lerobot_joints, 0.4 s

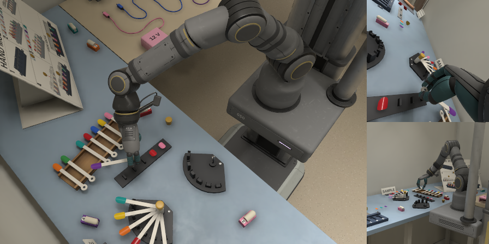R joints 26 36 -12 92 58 59 -112, 501 -171 884, 4 4 -100, 74 67 5, 11, tips 13 27 105, 18 50 106, 3 51 106. Torso joints 514. Base. Camera 742 186 1717, -42 -34 -84, -64 77 1
{"j1.pos": 26.0, "j2.pos": 36.2, "j3.pos": -12.2, "j4.pos": 92.1, "j5.pos": 57.6, "j6.pos": 58.6, "j7.pos": -112.1, "grip.pos": 13, "thumb_x.pos": 12.8, "thumb_y.pos": 27.1, "thumb_z.pos": 104.5, "index_x.pos": 18.0, "index_y.pos": 50.0, "index_z.pos": 105.6, "middle_x.pos": 3.1, "middle_y.pos": 50.8, "middle_z.pos": 105.7, "t1.pos": 514.5, "forward.pos": 0.0, "left.pos": 0.0, "turn_left.pos": 0.0}

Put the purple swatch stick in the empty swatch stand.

{"j1.pos": 24.8, "j2.pos": 32.3, "j3.pos": -8.3, "j4.pos": 94.6, "j5.pos": 42.5, "j6.pos": 76.2, "j7.pos": -129.5, "grip.pos": 0, "thumb_x.pos": 13.0, "thumb_y.pos": 34.8, "thumb_z.pos": 102.6, "index_x.pos": 17.6, "index_y.pos": 46.4, "index_z.pos": 104.1, "middle_x.pos": 3.4, "middle_y.pos": 48.0, "middle_z.pos": 104.2, "t1.pos": 514.5, "forward.pos": 0.2, "left.pos": 0.0, "turn_left.pos": 0.0}
